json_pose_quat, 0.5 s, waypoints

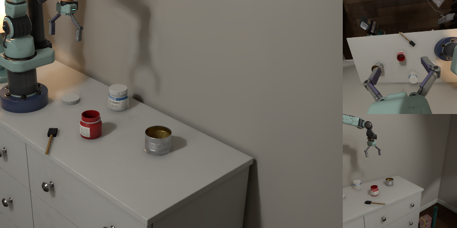R 325 -39 346, 6 -17 -98, -98 -19 -3, 92. Camera 1645 -959 936, -61 64 -46, 71 70 3
{"arm": {"position": [0.325, -0.039, 0.346], "rotation": [0.046, 0.767, -0.636, 0.078], "gripper": 0.092}}

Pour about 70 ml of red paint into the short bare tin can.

{"arm": {"position": [0.333, -0.001, 0.233], "rotation": [0.043, 0.853, -0.489, 0.177]}}
